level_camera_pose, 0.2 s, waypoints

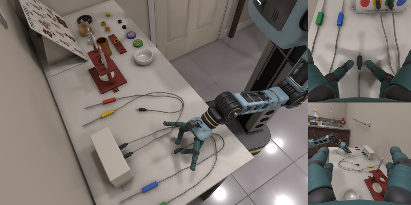R -85 410 832, 10 7 -99, -97 -20 -11, 112, tips 19 -66 131, 19 66 131, -19 66 131, -19 -66 131. L 52 710 285, -69 64 -35, -45 0 89, 112, tips 19 92 115, 19 -92 115, -19 -20 131, -19 20 131. Base. Camera 757, -4 83 56, 100 5 0
R479602458510507401403480489112t500500500i500500500m500500500r500500500 L513677321431564465455500589112t500500500i500500500m500500500r500500500 B500500500

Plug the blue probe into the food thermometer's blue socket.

L513679321431564466456500590112t500500499
